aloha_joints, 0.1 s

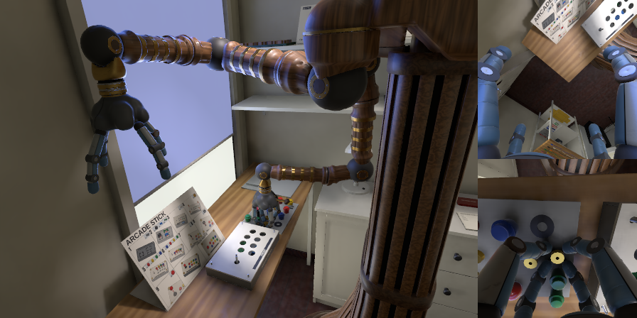R joints -33 -11 15 104 3 -94 -28, 445 -144 876, 0 0 -100, 68 73 0, 34, tips 0 -27 179, 26 0 179, 0 27 179, -27 -1 179. L joints -27 98 80 118 -102 -95 -2, 526 487 1450, 0 0 -100, 0 -100 0, 195, tips 0 110 179, 110 0 179, 0 -110 179, -110 0 179. Torso joints 642. Base. Camera -27 914 1722, 45 -80 -39, -88 -47 -7
[-0.475, 1.707, 1.394, 2.053, -1.773, -1.661, -0.029, 1.00, 0.000, 0.110, 0.179, 0.110, 0.000, 0.179, 0.000, -0.110, 0.179, -0.110, 0.000, 0.179, -0.584, -0.190, 0.265, 1.822, 0.047, -1.635, -0.490, 0.17, 0.000, -0.027, 0.179, 0.026, 0.000, 0.179, 0.000, 0.027, 0.179, -0.027, -0.001, 0.179, 0.642, 0.000, 0.000, 0.000]

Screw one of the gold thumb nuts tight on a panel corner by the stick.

[-0.475, 1.707, 1.394, 2.052, -1.773, -1.661, -0.028, 1.00, 0.000, 0.110, 0.179, 0.110, 0.000, 0.179, 0.000, -0.110, 0.179, -0.110, 0.000, 0.179, -0.584, -0.191, 0.265, 1.820, 0.047, -1.631, -0.490, 0.13, 0.000, -0.022, 0.179, 0.022, 0.000, 0.179, 0.000, 0.022, 0.179, -0.022, 0.000, 0.179, 0.642, 0.000, 0.000, 0.000]
